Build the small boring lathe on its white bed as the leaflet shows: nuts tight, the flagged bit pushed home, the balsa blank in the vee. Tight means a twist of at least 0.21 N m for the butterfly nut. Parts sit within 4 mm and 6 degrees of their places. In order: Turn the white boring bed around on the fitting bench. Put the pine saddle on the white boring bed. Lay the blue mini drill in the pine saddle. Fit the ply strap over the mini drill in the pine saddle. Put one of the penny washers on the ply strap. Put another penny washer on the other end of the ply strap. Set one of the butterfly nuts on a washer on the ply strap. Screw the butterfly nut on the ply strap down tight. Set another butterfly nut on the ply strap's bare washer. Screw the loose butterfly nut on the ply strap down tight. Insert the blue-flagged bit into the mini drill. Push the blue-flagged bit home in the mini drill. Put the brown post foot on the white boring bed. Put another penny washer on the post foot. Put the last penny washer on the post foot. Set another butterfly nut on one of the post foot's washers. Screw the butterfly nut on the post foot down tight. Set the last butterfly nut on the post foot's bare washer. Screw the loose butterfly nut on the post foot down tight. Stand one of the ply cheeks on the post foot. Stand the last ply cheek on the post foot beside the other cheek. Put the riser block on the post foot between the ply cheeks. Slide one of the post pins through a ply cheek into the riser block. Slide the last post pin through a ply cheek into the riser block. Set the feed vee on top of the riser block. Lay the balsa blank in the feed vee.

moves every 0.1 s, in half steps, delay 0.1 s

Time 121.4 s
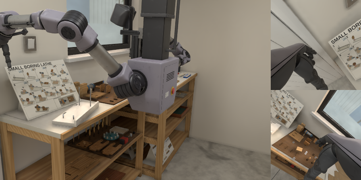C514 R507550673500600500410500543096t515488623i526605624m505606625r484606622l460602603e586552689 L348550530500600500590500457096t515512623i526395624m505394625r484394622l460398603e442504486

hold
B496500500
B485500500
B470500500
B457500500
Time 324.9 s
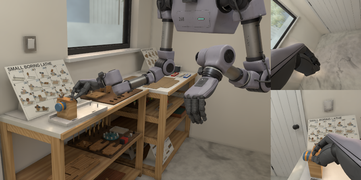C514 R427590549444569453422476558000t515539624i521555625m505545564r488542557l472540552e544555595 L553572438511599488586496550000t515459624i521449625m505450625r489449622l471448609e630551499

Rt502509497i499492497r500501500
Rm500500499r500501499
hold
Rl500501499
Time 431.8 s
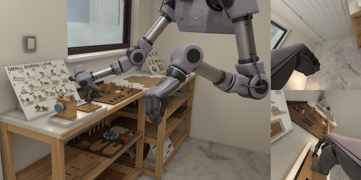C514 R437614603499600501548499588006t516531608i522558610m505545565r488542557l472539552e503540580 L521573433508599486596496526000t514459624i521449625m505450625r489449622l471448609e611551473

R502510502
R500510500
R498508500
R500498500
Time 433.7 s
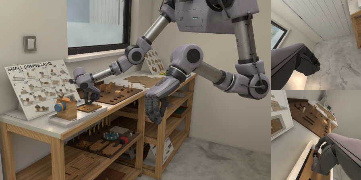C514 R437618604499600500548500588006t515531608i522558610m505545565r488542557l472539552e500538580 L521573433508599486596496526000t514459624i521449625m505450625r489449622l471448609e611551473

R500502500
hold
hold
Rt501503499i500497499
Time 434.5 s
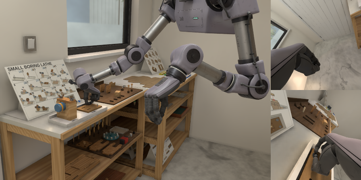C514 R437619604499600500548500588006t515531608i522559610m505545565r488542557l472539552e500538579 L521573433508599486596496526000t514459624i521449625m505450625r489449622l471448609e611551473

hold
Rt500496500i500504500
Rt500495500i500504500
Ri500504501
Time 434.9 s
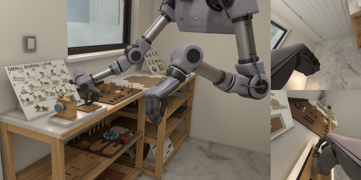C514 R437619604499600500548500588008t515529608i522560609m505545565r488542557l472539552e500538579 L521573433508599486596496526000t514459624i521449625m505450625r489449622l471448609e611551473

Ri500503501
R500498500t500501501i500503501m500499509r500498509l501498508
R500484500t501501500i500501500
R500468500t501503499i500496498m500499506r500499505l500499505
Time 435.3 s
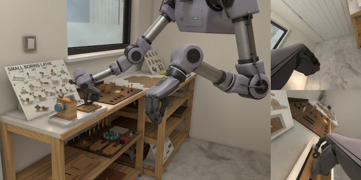C514 R438619603499600500548500588013t515526608i522565610m505544570r489540562l473538556e500538579 L521572433508599486596496526000t514459624i521449625m505450625r489449622l471448609e611551473

R500458502t501504499m500500497r500501498l500501498
R500462500t500502500i500501500m500500501r500500501l500500501
R500478500t500501501
R500492500
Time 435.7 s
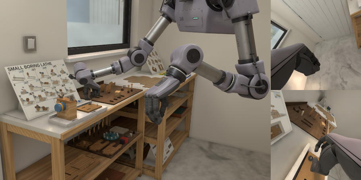C514 R438611604499600500548500588009t516529608i522562608m505543572r489540565l473538558e504541581 L521573433508599486596496526000t514459624i521449625m505450625r489449622l471448609e611551473

Ri500501501
hold
R502500504500498500500t500498500i500502500
R510500525500494500500
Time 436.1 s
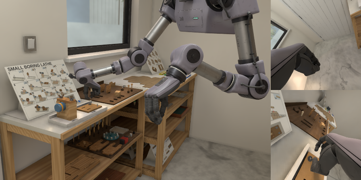C514 R438611604499600500548500588010t516529608i522564610m505543574r489540566l473537560e504541582 L521572433508599486596496526000t514459624i521449625m505450625r489449622l471448609e611551473

R521502551500492500500
R531502580500488500500
R538500596500484500500
R543500603500482500500
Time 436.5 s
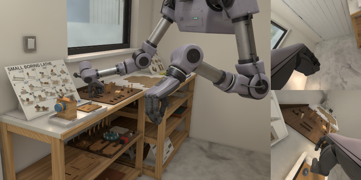C514 R442611616499600500542500591013t516527608i523566609m505543574r489540566l473537560e511545589 L521572433508599486597496526000t514459624i521449625m505450625r489449622l471448609e611551473

R543500607500482500500
R541500606500482500500
R541500604500482500500
R543502605500482500500
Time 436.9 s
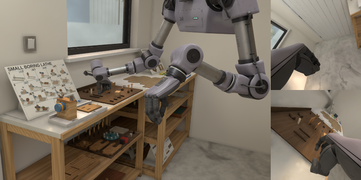C514 R451611638499600500529500596013t516527608i523566609m505543574r489540566l473537560e524547608 L521572433508599486597496526000t514459624i521449625m505450625r489449622l471448609e611551473

R543502607500482500500
R543500607500482500500
R543500605500482500500
R543500605500482500500
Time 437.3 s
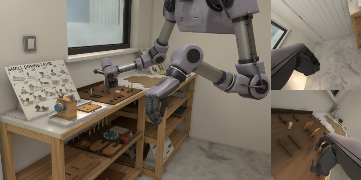C514 R460611660500600500516500599013t516527608i523566609m505543574r489540566l473537560e535543627 L521573433508599486597496526000t514459624i521449625m505450625r489449622l471448609e611551472

R543500607500482500500
R543500607500482500500
R540500600500484500500
R538504596500484500500
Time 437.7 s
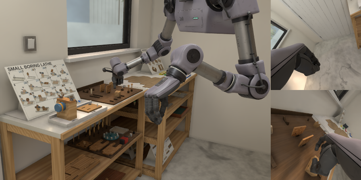C514 R468611680500600500505500600013t516527608i523566609m505543574r489540566l473537560e543532644 L521573433508599486597496526000t514459624i521449625m505450625r489449622l471448609e611551472

R533508582500486500500
R519522549500488502500
R509530521502492502500
R504522504502496500500
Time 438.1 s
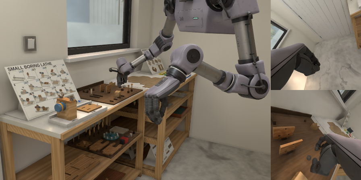C514 R475614697500600500493500600013t516527608i523566609m505543574r489540566l473537560e546525651 L521573433508599486597496526000t514459624i521449625m505450625r489449622l471448609e611551473

hold
hold
hold
R500502500
R498506502
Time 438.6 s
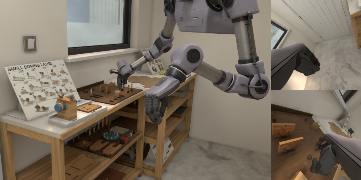C514 R475616697500600500492500600013t516527608i523566609m505543574r489540566l473537560e546527649 L521573433508599486596496526000t514459624i521449625m505450625r489449622l471448609e611551473

R496510502
R496512500
R498512500
R498512500
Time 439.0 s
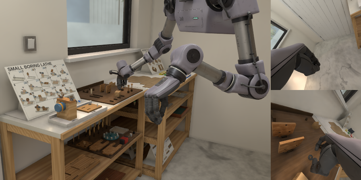C514 R475618697500600500493500600013t516527608i523566609m505543574r489540566l473537560e545529648 L521572433508599486596496526000t514459624i521449625m505450625r489449622l471448609e611551473

R498510500
R498510502
R498512500
R498512500
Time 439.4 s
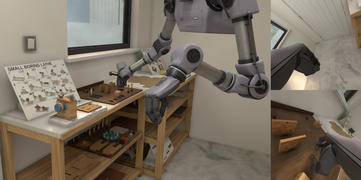C514 R474620698500600500493500600013t516527608i523566609m505543574r489540566l473537560e543531645 L521573433508599486596496526000t514459624i521449625m505450625r489449622l471448609e611551473

R500512500
R498510502500500500500
R498510500
R500512500
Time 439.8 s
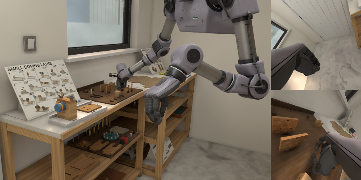C514 R474623698500600500493500600013t516527608i523566609m505543574r489540566l473537560e541533643 L521573433508599486596496526000t514459624i521449625m505450625r489449622l471448609e611551473

R500510498
hold
R500500500
hold
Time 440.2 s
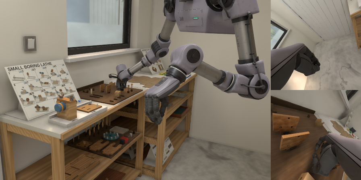C514 R474624697500600500492500600012t516527608i523566609m505543574r489540566l473537560e540534642 L521573433508599486596496526000t514459624i521449625m505450625r489449622l471448609e611551473

hold
Rt500499501
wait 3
R502504500t500499500
R502506500
hold
R500500500i500500501
hold
Rt500499501
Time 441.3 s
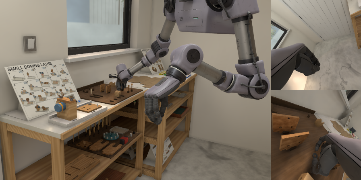C514 R474624698500600500492500600013t515526608i523566609m505543574r489540566l473537560e540534642 L521573433508599486596496526000t514459624i521449625m505450625r489449622l471448609e611551473

Rt500500501
hold
R502502498
Rt500501500i500498500
Rt500505500i500495500
hold
Ri500495500
Ri500495500
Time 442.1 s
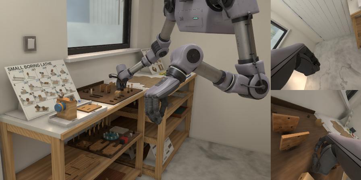C514 R474624698500600500492500600008t516530608i522562610m505543574r489540566l473537560e540534642 L521573433508599486596496526000t514459624i521449625m505450625r489449622l471448609e611551473

Rt500502500i500495500
Rt500499499i500499499l500500499
Rt501502498i500497497m500500498r500500498l500500498
Rm500500497r500500497l500500497
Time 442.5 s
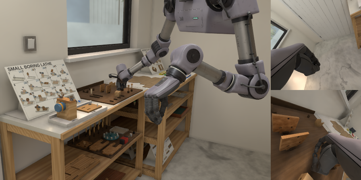C514 R474624698500600500493500600006t515530609i522559610m505543574r489540566l473537560e540534642 L521573433508599486596496526000t514459624i521449625m505450625r489449622l471448609e611551473

R500500500t501505499i500495499m500500497
Rm500500497r500500497l500500497
Rm500500497r500500497
Rm500500497l500500498
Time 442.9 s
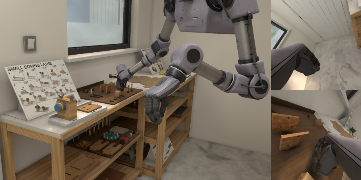C514 R474624698500600500493500600006t515530608i522559610m505543571r489540563l473537556e540534642 L521573433508599486596496526000t514459624i521449625m505450625r489449622l471448609e611551473

Ri500496498m500500497r500500497l500501498
R500496498
R500490498m500500497r500501498l500501498
R500482502
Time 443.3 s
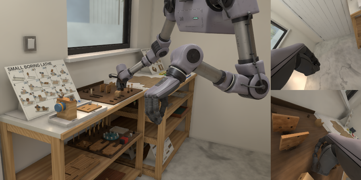C514 R474624697500600500493500600006t515530609i522559610m505544567r489540559l473538554e540533642 L521573433508599486596496526000t514459624i521449625m505450625r489449622l471448609e611551473

R498474500
R497456492500492500500m500501499r500501499l500501499
R495440478500486500500
R489450447498480498500
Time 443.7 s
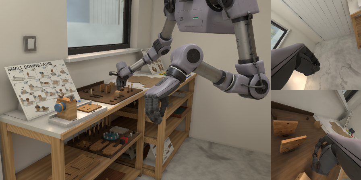C514 R474618697500600501491499600006t515530609i522559610m505544565r488541558l473539552e544529647 L521572433508599486596496526000t514459624i521449625m505450625r489449622l471448609e611551473

R478470413498478498500
R473490396498478500500
R473496394498478500500
R473500398498480500500
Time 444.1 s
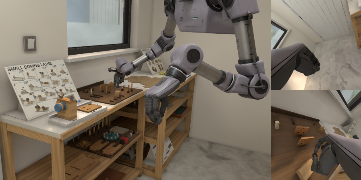C514 R470611681500600500476500597006t515530609i522559610m505545564r488542558l472539552e550526651 L521573433508599486596496526000t514459624i521449625m505450625r489449622l471448609e611551473

R473500394500480500500
R473502392500480500500
R473502394500480500500
R473502398498480500500
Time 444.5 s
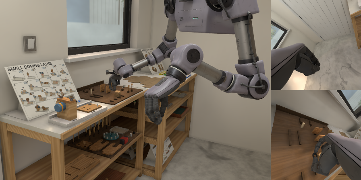C514 R465611659500600500462500592006t515530609i522559610m505545564r488542558l472539552e552535641 L521572433508599485596496526000t514459624i521449625m505450625r489449622l471448609e611551473

R473500396498480500500
R473500394498480500500
R473500396500480500500
R475502397500480500500
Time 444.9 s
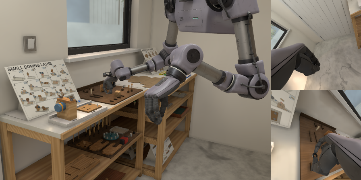C514 R459611637500600500449500586006t515530609i522559610m505545564r488542558l472539552e552545626 L521572433508599485596496526000t514459624i521449625m505450625r489449622l471448609e611551473

R475502395500480500500
R473500398500480500500
R473500398498480502500
R476500405498482502500
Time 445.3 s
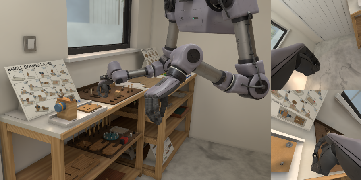C514 R454611618501600500438500579006t515530609i522559610m505545564r488542558l472539552e550552607 L521573433508599485596496526000t514459624i521449625m505450625r489449622l471448609e611551473

R481504419500484500500
R487514447500488500500
R492522470
R499518488
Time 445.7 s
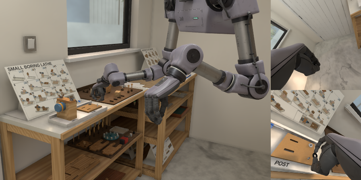C514 R449612599500600500428500570006t515530609i522559610m505545564r488542558l472539552e548554594 L521572433508599485596496526000t514459624i521449625m505450625r489449622l471448609e611551473

hold
hold
hold
hold
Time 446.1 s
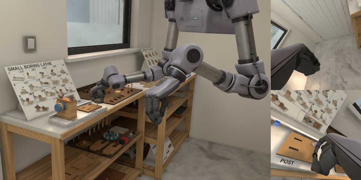C514 R449614597500600500428500569006t515530609i522559610m505545564r488542558l472539552e547555592 L521573433508599486596496526000t514459624i521449625m505450625r489449622l471448609e611551473

hold
R498504502
R498508502
R500508502
R500508500
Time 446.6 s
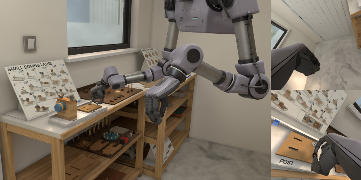C514 R449615597500600500428500569006t515530609i522559610m505545564r488542558l472539552e547555592 L521573433508599486596496526000t514459624i521449625m505450625r489449622l471448609e611551473

R500510500
R500510500
R500510500502500500500
R500510500
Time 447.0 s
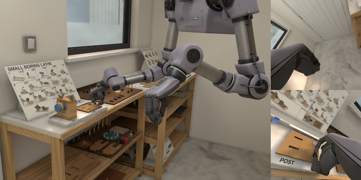C514 R449617597500600500428500569006t515530609i522559610m505545564r488542558l472539552e547555592 L521572433508599486596496526000t514459624i521449625m505450625r489449622l471448609e611551473

R500510500t501505498i500495497r500501500
R500508500
R500506500
hold
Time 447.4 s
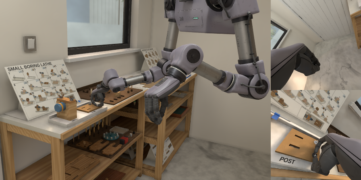C514 R449619597500600501428499569006t515531609i522558610m505545564r488542558l472539552e546555591 L521573433508599486596496526000t514459624i521449625m505450625r489449622l471448609e611551473

hold
Rt501504499i500496499
Rt500501500i500499500
Rt500499500i500501500
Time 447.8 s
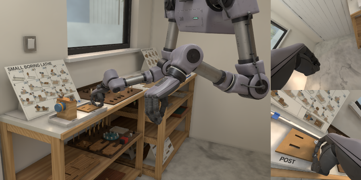C514 R449619597500600501428499569006t515531608i522558610m505545564r488542558l472539552e546555591 L521573433508599486596496526000t514459624i521449625m505450625r489449622l471448609e611551473

hold
Rt500498500i500502500
hold
Rt500495500i500504500
Ri500504500
Rt500496500i500504500
Rt500499500
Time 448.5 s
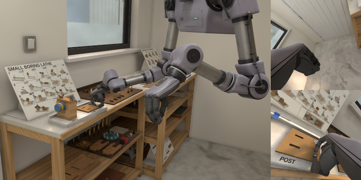C514 R449619597500600501428499569012t515527608i522562609m505545564r488542558l472539552e546555591 L521573433508599486596496526000t514459624i521449625m505450625r489449622l471448609e611551473

R500498500
R500484500t500503500i500501500m500499510r500498509l501498508
R500468500t500502500i500498500r500498508l501498507
R498460500t501504499i500496498m500500505r500499504l500499504
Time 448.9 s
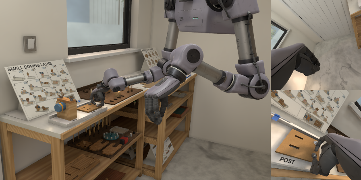C514 R449618597500600501428499569013t515526608i522564609m505544566r488542559l473539553e547555592 L521573433508599486596496526000t514459624i521449625m505450625r489449622l471448609e611551473

R500462500t500501500i500501500m500500503r500500502l500500502
R500474500i500502501
Rt500500501m500500502
hold
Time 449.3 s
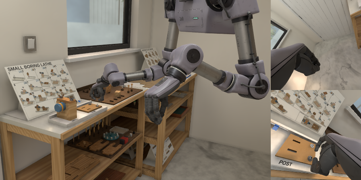C514 R449610597500600501428499569010t515529608i522564610m505543574r489540566l473537559e548555592 L521573433508599486596496526000t514459624i521449625m505450625r489449622l471448609e611551473

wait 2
Rt499497504i500504506
Rt499487512i501517514
Rt500476516i503531515
Rt501467510i503531508
